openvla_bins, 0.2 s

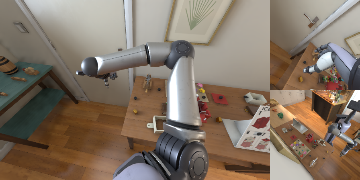R -136 -50 533, -1 61 79, 31 -75 58, 44, tips 13 0 105, 13 78 105, 5 37 62, -8 34 55. Base. Head -35 50. Camera 685, 0 -64 -77

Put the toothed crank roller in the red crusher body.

153 119 154 129 124 122 112 128 132 128 128 125 129 128 128 128 128 128 128 128 128 128 128 128
